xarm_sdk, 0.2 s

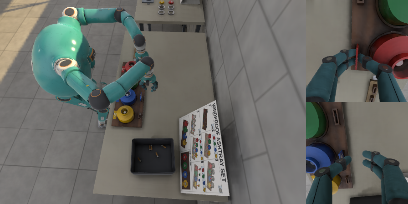R 497 -320 112, 1 0 -100, 96 -26 1, 24, tips 0 -21 146, 12 20 147, -12 20 147. L 500 -91 62, 5 -1 -100, -97 24 -5, 0, tips 0 8 145, 12 -8 146, -12 -8 146. Base. Camera 420 -887 992, 8 47 -88, 98 -20 -1
right.set_servo_cartesian([497.0, -320.4, 112.4, 179.6, -0.3, 74.8])
right.set_gripper_position(163)
right.move_thumb(0.0, -21.1, 145.6)
right.move_index(11.5, 20.1, 146.5)
right.move_middle(-11.5, 20.2, 146.6)
left.set_servo_cartesian([500.2, -91.1, 61.6, -176.9, 0.1, -104.1])
left.set_gripper_position(0)
left.move_thumb(0.0, 7.9, 144.8)
left.move_index(11.5, -7.9, 146.4)
left.move_middle(-11.5, -8.1, 146.2)
base.move(0.0, 0.0, 0.0)

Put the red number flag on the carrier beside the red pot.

right.set_gripper_position(165)
right.move_thumb(0.0, -20.8, 145.6)
right.move_index(11.5, 20.2, 146.4)
right.move_middle(-11.5, 20.3, 146.6)
left.set_servo_cartesian([500.2, -91.1, 62.6, -176.9, 0.1, -104.1])
left.move_thumb(0.0, 9.9, 144.8)
left.move_index(11.5, -9.9, 146.4)
left.move_middle(-11.5, -9.1, 146.2)
base.move(0.1, 0.0, 0.0)
